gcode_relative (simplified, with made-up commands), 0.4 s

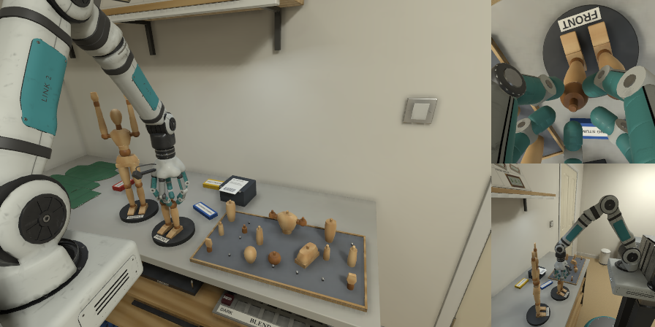R 512 43 146, -6 -2 -100, 100 7 -6, 33, tips 0 -26 145, 26 -9 146, 14 20 146, -13 19 145, -23 -8 146. Camera -141 -408 600, 88 26 -41, 26 -96 -4

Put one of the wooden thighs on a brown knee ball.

G91 G1 X30.9 Y-48.5 Z14.5 A0.2 B-0.9 C1.8 S43.4
M100 (middle) -0.1 -0.9 0.1
